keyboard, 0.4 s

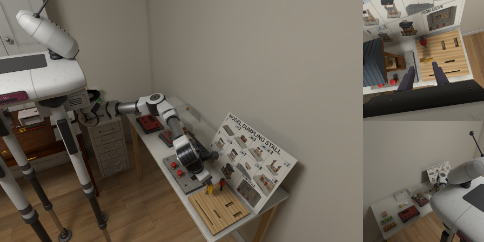R 111 707 607, 38 88 29, 50 7 -86, 44. Base. Camera 862, 1 56 83, 100 -1 0

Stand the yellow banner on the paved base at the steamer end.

> d8 f8 s5 j1 z16
